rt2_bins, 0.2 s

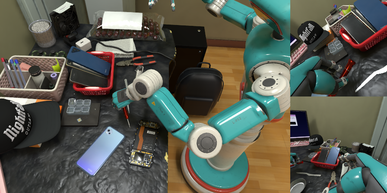R 422 -94 224, -5 79 -61, 99 10 5, 63, tips 10 -8 81, 14 69 82, 3 70 83, -8 70 80, -19 69 68. L 469 206 64, 6 -31 -95, -91 -41 8, 7, tips 10 -24 82, 13 -41 84, 2 -40 83, -9 -39 81, -14 -26 40. Camera 300 585 632, 15 -59 -80, -96 -27 2

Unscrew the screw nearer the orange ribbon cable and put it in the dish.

0 128 128 128 128 128 128 0 128 128 128 128 128 128 128 128 128 128 128 128 128 128 128 120 133 140 96 118 115 255 128 128 128 128 128 128 128 128 128 128 128 128 128 128 128
